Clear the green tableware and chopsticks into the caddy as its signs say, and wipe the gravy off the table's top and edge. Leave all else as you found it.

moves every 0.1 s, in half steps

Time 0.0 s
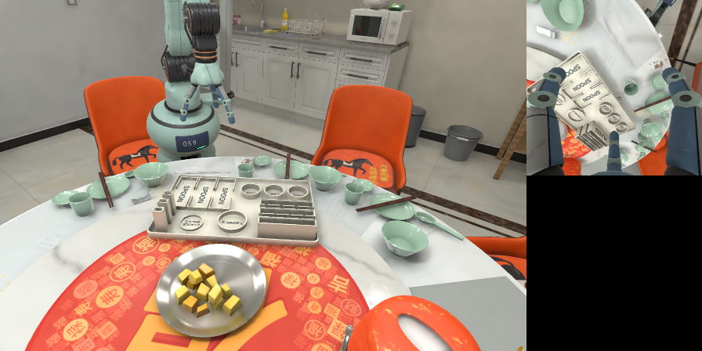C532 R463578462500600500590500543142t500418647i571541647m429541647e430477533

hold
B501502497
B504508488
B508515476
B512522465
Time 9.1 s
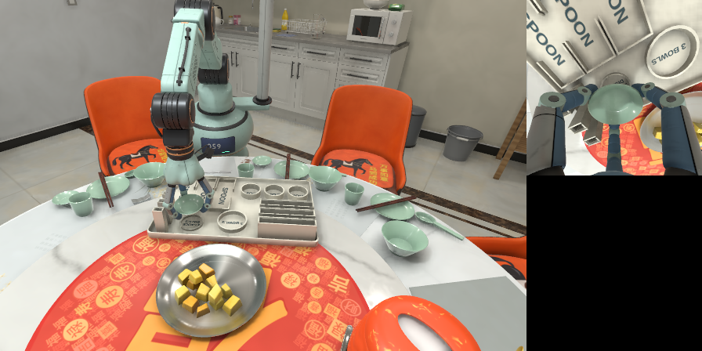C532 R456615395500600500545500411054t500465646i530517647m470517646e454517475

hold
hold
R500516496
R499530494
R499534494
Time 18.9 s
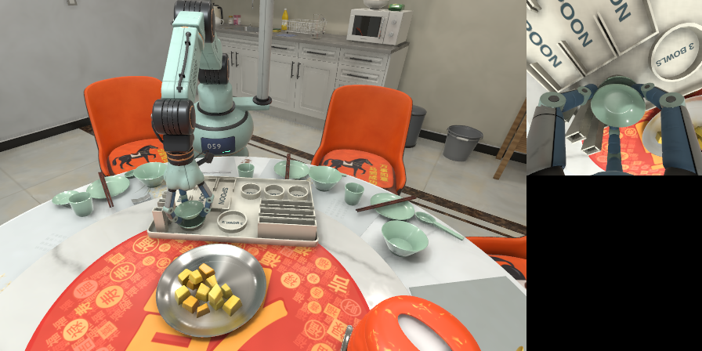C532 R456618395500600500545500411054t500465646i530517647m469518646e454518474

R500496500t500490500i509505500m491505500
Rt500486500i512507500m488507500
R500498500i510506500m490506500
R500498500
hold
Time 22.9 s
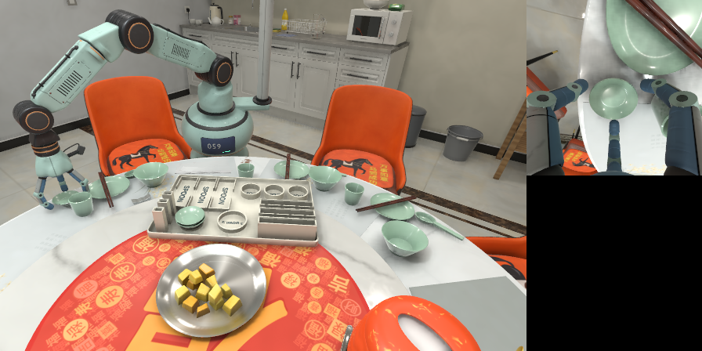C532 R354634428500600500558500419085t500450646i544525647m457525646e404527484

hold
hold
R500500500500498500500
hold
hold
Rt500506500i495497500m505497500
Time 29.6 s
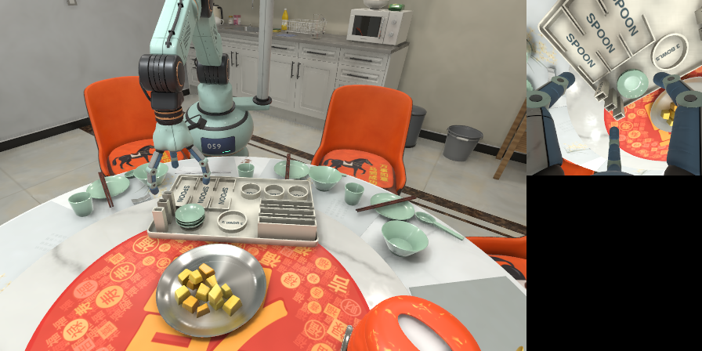C532 R448598407500600500536500407122t500431647i560535647m440534647e452504485

R427508597500518500500
R429524597502516500500
R429534595502514500500
R431538595502512502500
R431538595502512502500
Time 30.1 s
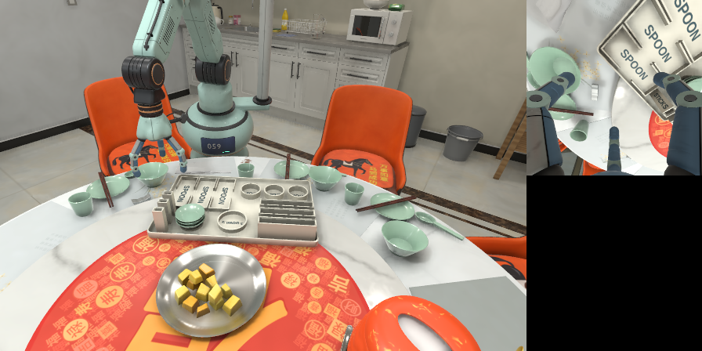C532 R428606433500600499522499402122t500431647i560535647m440534647e446491499

R433538593500510500500
R431544593500510500500
R434546589502512502500
R448542571502512502500
R466536548502510502500
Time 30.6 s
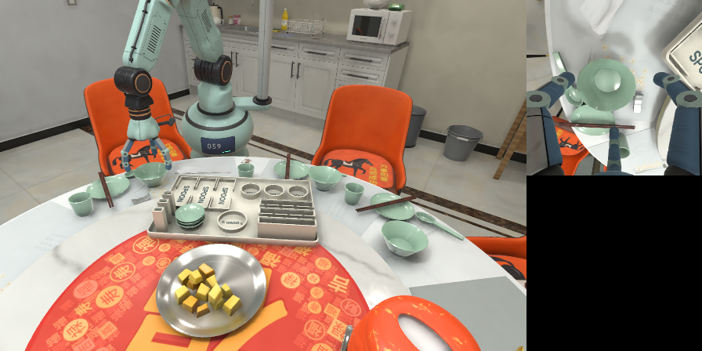C532 R412617454500600499512499401122t500431647i560535647m440534647e439488505

R483522524
R495508509500502500500
hold
R500500498
R500504498
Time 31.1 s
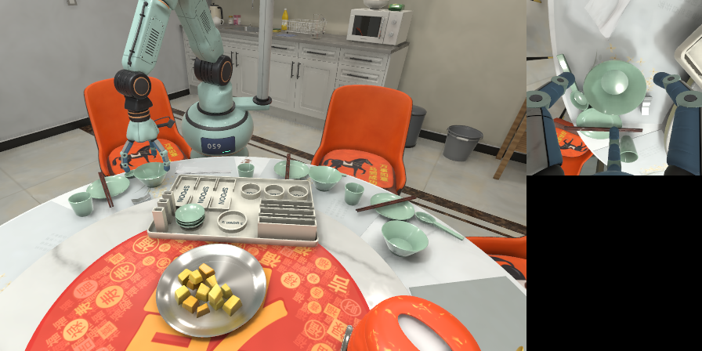C532 R410619456500600500510499401122t500431647i560535647m440534647e438489504

R502522498
R504538498
R502544498
R500540500
R500524500
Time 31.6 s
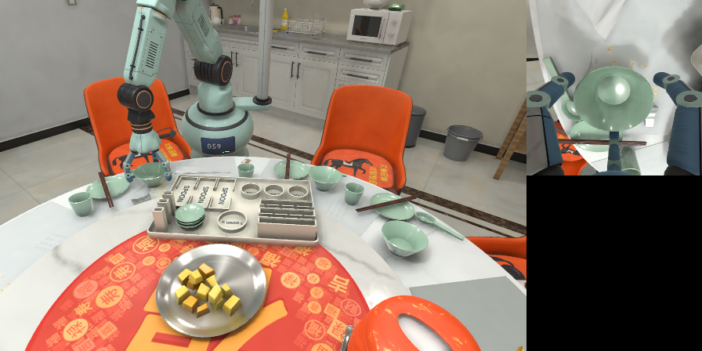C532 R411628456500600500510500400122t500431647i560535647m440534647e435493499

hold
hold
hold
Rt500513500i490494500m510494500
hold
Rt500510500i490494500m510494500
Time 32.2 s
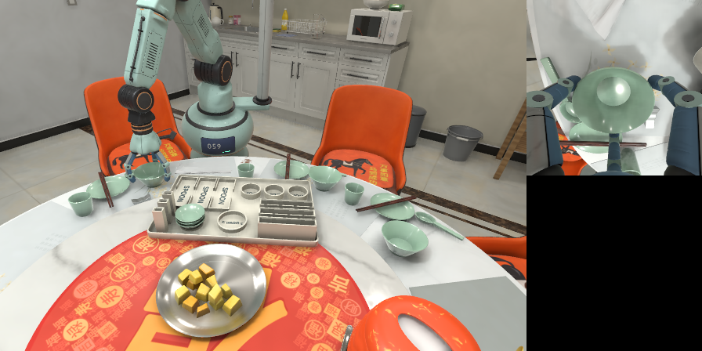C532 R411629456500600500510500401102t500442647i551530647m449529647e435494498

Rt500504500i496497500m504498500
Rt500503500i496498500m503498500
Rt500494500i497498500m503498500
Rt500498501i491495500m509495500
Rt500505500i486492499m514492499
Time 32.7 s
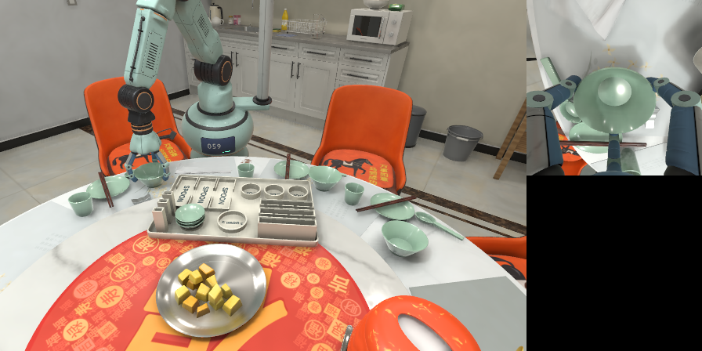C532 R411629456500600500510500401095t500440647i546526647m454526647e435494498

R500488500t500508500i486493499m514493499
R500466500
R505440495500492500500t500504500i490495499m510495499
R518416486500480500500t500502501i492496500m508496500
R538410467500468500500t500501501i493497500m507497500
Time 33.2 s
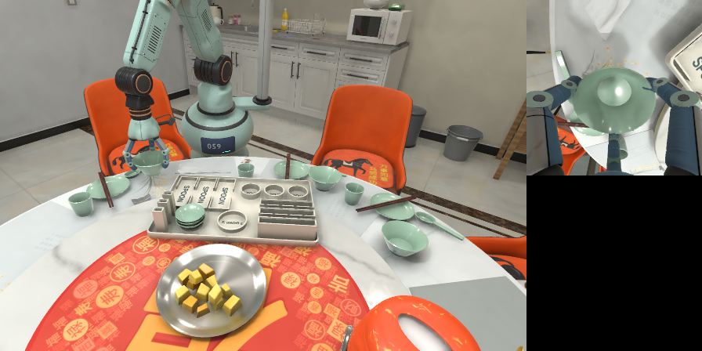C532 R412617455500600499517499401093t500441647i546525647m454525647e439488505

R560428448500464500500t500501500i494498500m505499500
R574448433502464500500i495499500
R584464427502466500500t500503500i494498500
R588478425500466500500m506498500
R590486425498468498500
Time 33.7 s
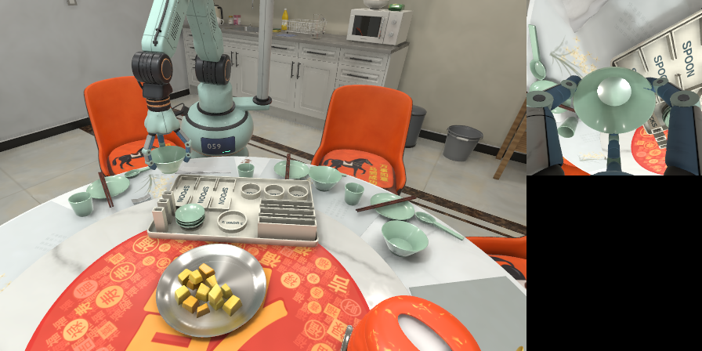C532 R435603436499600500551501414094t500440647i546525647m454526647e448487505

R588490425498468498500t500502500
R589492423500466498500
R589492423500466500500
R591492422500468500500
R590496425498472498500i495498500m505498500
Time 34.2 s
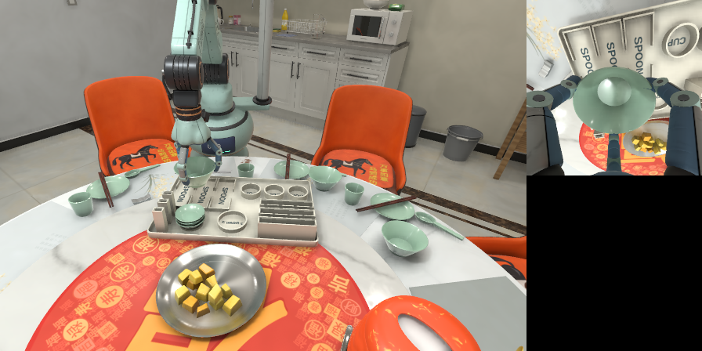C532 R460600415499600501575501434094t500440647i546525647m454526647e455496493

R589500423498474498500
R588506425498472498500
R586518427500468498500
R569528441500470500500
R544538462498474500500i494498500
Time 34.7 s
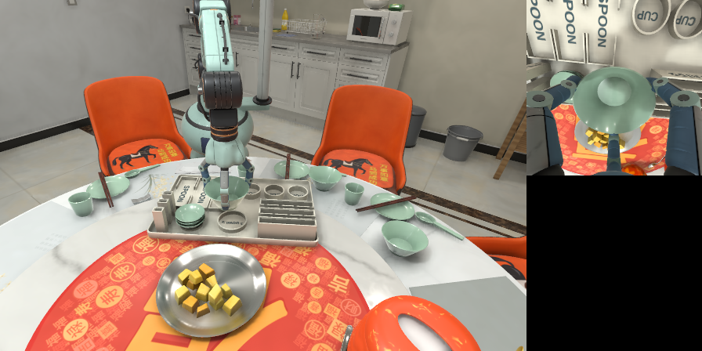C532 R482605397499600501590501456094t500440647i546525647m454526647e465513479

R522532481498482498500
R507516493
hold
Rm506498500
hold
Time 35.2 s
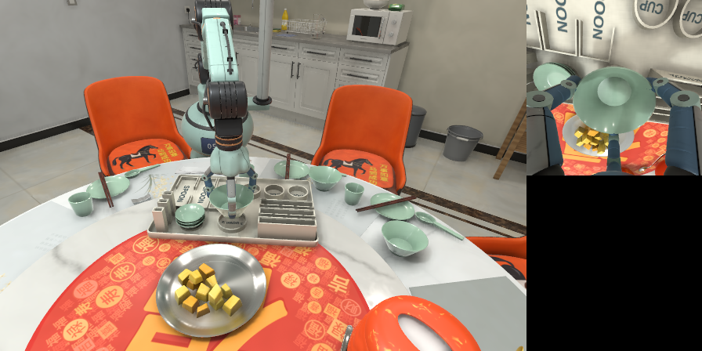C532 R483608396500600500592500461094t500440647i546526647m454526647e467517476

R498510500
R498526500
R498536500
R500534500i495497500
R500524500
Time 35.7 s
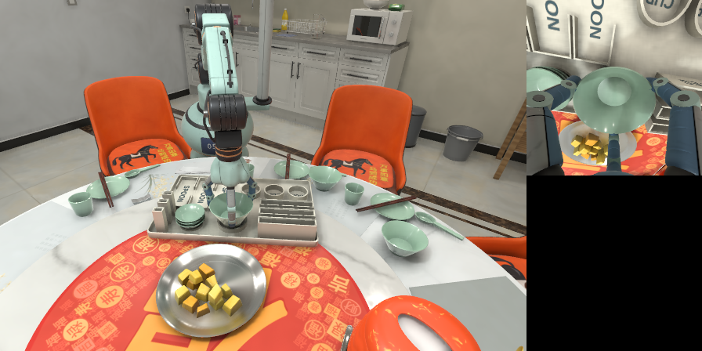C532 R483615396500600500592500461094t500440647i546525647m454526647e467520475

hold
Ri494498500
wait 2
Rt500501500i497499500m503499500
R500498500t500499500i500499500m501500500
Rt500498500i502501500m498501500
R500496500t500496500i504502500m496502500
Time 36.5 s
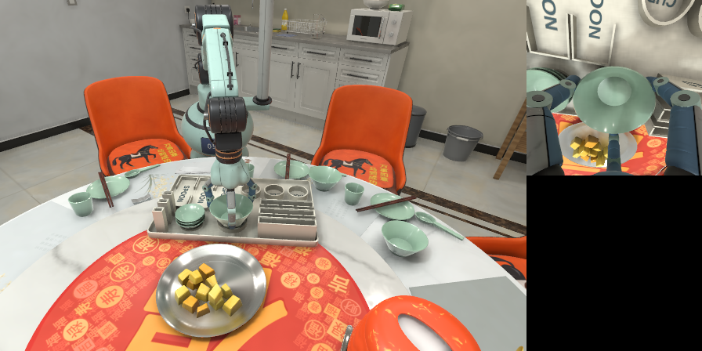C532 R483617396500600500592500461096t500439647i547525647m454526647e467520475

Rt500490500i511507500m489507500
R500496500t500489500i514509500m485509500
Rt500495500i510507500m490506500
R500498500t500500499i503503499m496503499
hold
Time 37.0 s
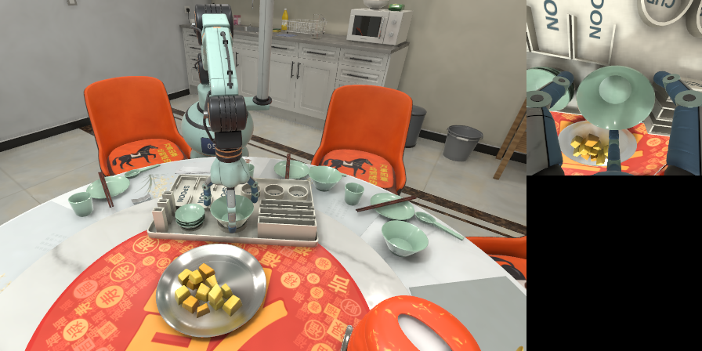C532 R483616396500600500592500461124t500429647i561534647m439534647e467520475

R500494500t500501500
R500474500
R504452503500502500500
R522438517500510500500
R545436537500518500500
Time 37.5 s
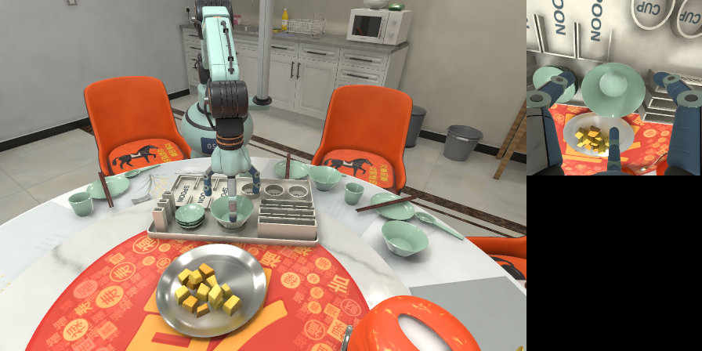C532 R484608396500600500591500460123t500430647i560534646m439535646e467515478

R569456558500520500500
R590482574500518500500
R596502581500516500500
R599510583502516500500
R599514583502518500500
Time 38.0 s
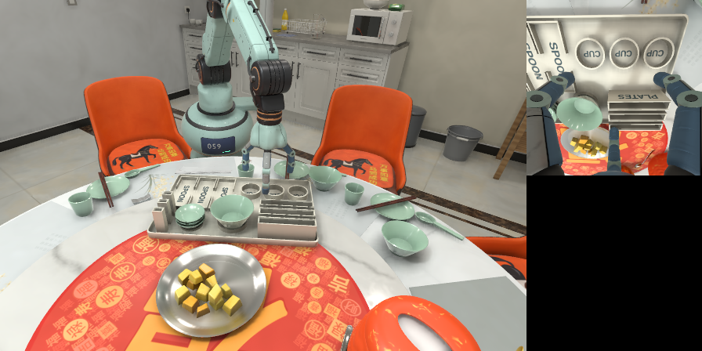C532 R506602415500600499583500444123t500430647i560534646m439535646e476503490

R596514581502518498500
R596514581502520498500
R596514579500518500500
R596520581500516500500
R596524581502516498500
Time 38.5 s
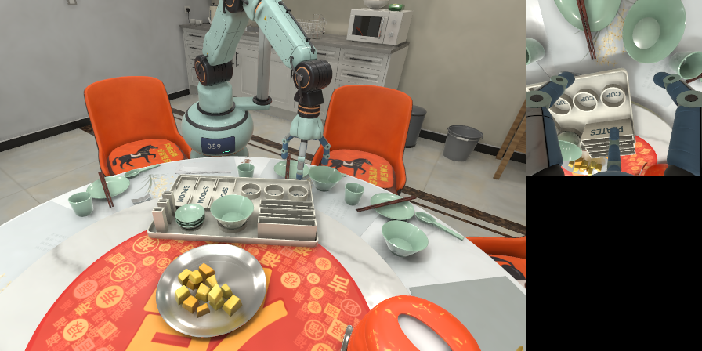C532 R535606440499600499571500430123t500430647i560534646m439535646e487500498

R592532577502518498500
R585542570502520500500
R563550551500516500500
R538550530500512498500
R514530514502508498500
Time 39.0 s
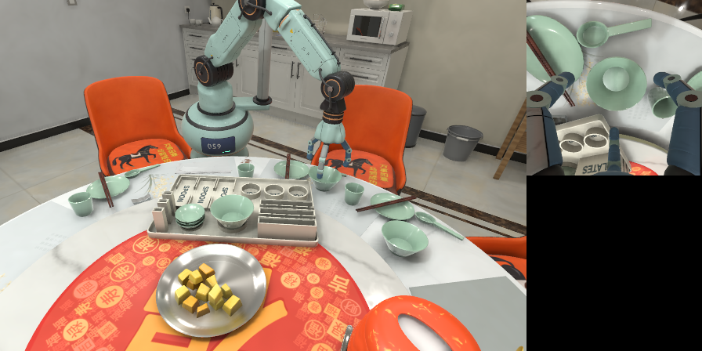C532 R553616455499600499560500420123t500430647i560534646m439535646e498505501

R502508504
hold
hold
R500520498
R502540498
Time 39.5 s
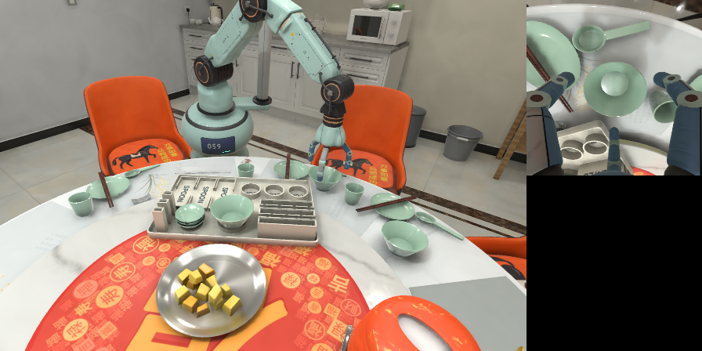C532 R554620456500600500558500419123t500430647i560534646m439535646e499507500

R502546498
R500542498
R500524498
hold
hold
Rt500506499i494497500m506497500
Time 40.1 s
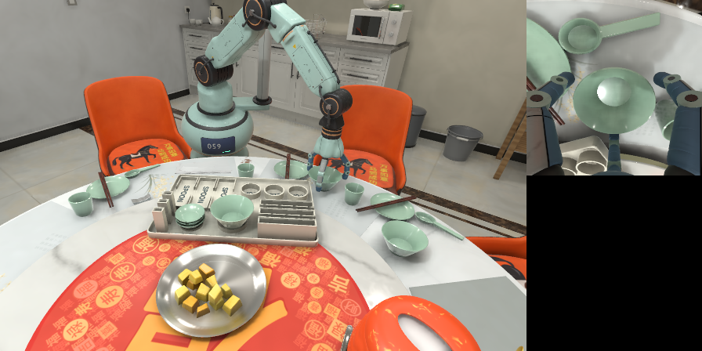C532 R555629456500600500558500419123t500430647i560534646m439535646e502511498

Rt500512499i489494500m511494500
Rt500511500i488494500m511494500
Rt500507500i495497500m505497500
Rt500504500i496498500m505497500
Rt500502500i499499500m501499500
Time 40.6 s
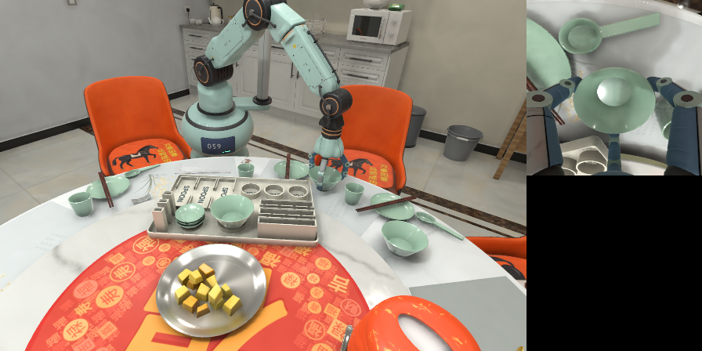C532 R555629456500600500558500419098t500443646i549528646m451529646e502511498

Rt500497500i493496500m507496500
Rt500502501i487492500m513493500
Rt500508501i483490499m517490499
Rt500510500i485492499m514492499
R500496502t500507500i488494499m512494499
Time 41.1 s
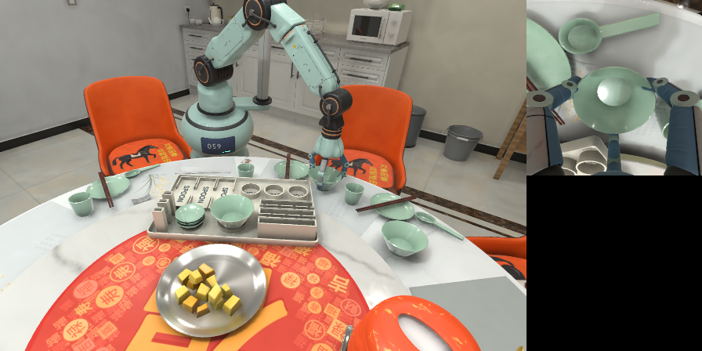C532 R555629456500600500558500419092t500442647i545525646m454526646e502511498

R500474500t500505500i490495499m510495499
R498446498500502500500t500503501i492496500m508496500
R482418486500514500500t500502500i494497500m505497500
R464404470500528500500t500501500i496497500m504498500
R442416451500534500500i496498500m503498500
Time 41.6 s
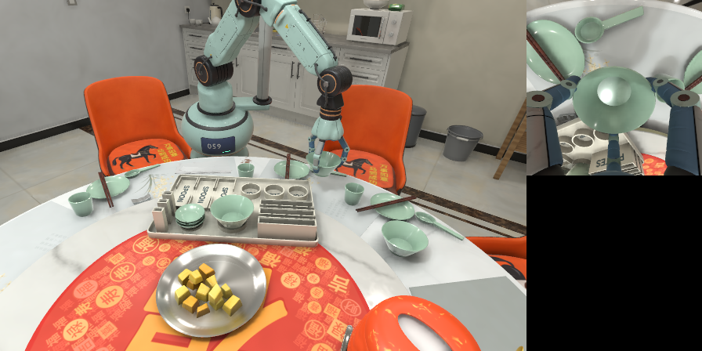C532 R549610451500600500546500411094t500440647i546525647m453526646e495503501

R422438437500534500500t500503500
R410458426500532500500t500504500i496498500
R408472423500528502500i495497500m504497500
R406482421500528502500t500505501i495496500m505496500
R404486421500530500500
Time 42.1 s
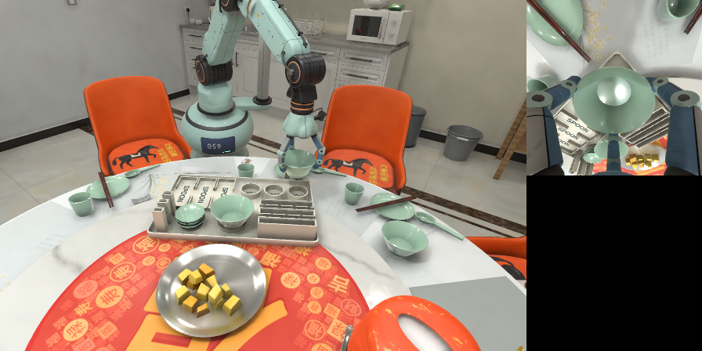C532 R525601430501600500519500402094t500441647i546525647m453525646e483500497

R404488419498530500500
R404488421498530502500t500505500i494495500m506495500
R406490421500526502500t500506500i493494500m507495500
R404490419500522500500
R402492419498522500500t500504500m506495500
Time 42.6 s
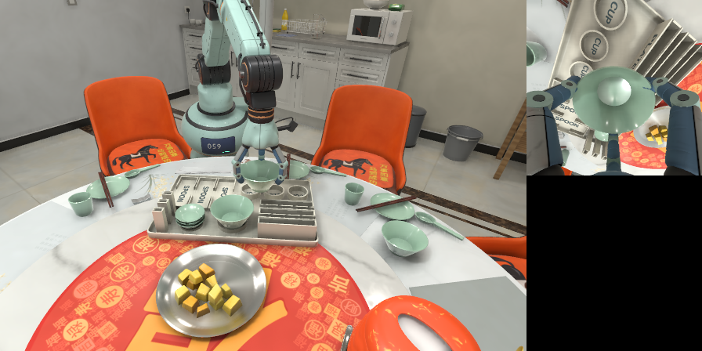C532 R498598408501600500494501400094t500441647i546525647m453525647e473505487

R406496423498522502500i494495500
R424506437498522502500t500503500i495495499m505496500
R446512456500522500500m504497500
R473508477500514500500i496496500
Ri496497500
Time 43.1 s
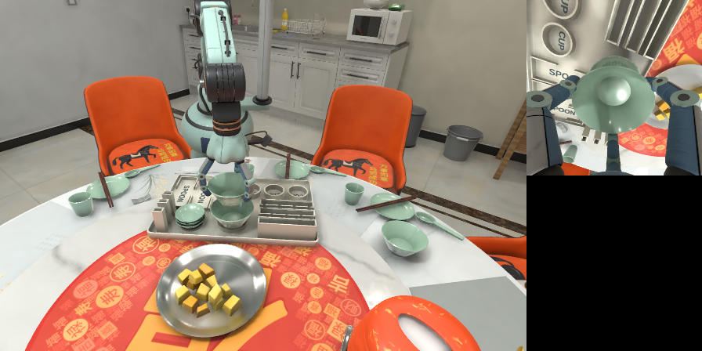C532 R483600396501600501477501403094t500440647i546524646m453524647e466515478

R502500500t500503500i496498500m503498500
Rt500504500
R500502500t500505501i496497500
R500516500
R500532500
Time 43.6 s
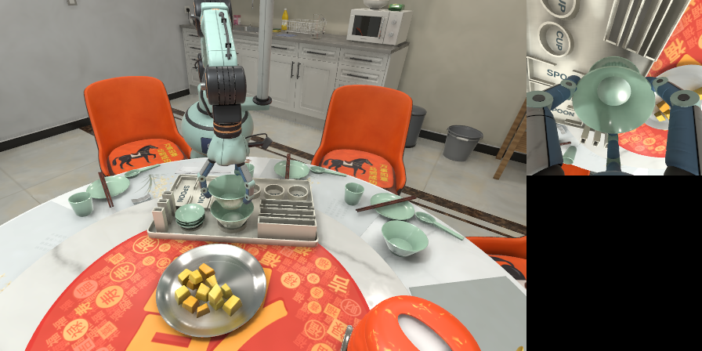C532 R483602396500600500477500403094t500440647i546524647m453525647e466515478

R500536500t500506500i495496500m505496500
R500528500498500500500t500507500i494495500m506495500
R498524500
R500524500t500504500
R500516500m505496500
